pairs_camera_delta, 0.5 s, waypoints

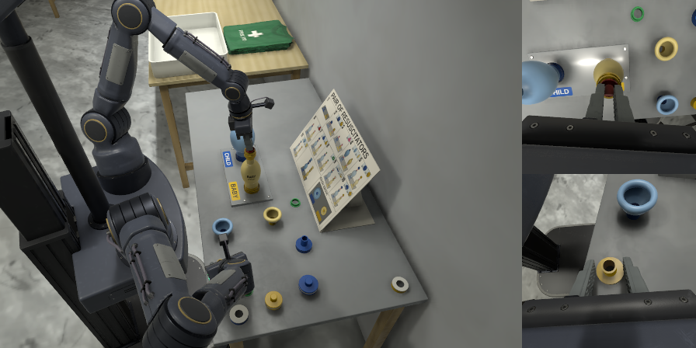R -118 261 1110, -29 7 95, 90 -32 30, 39. L -38 -94 1215, 15 68 72, 3 72 -69, 13. Base. Camera 1749, -1 -70 -72

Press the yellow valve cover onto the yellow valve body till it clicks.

R: position x=+1 y=+14 z=+14 rotation rx=-0.2 ry=+0.1 rz=+0.0 | L: position x=+1 y=+4 z=+4 rotation rx=-0.2 ry=-4.7 rz=+4.5 grip=-13 | base forward=+0 left=+0 turn_left=+0.0
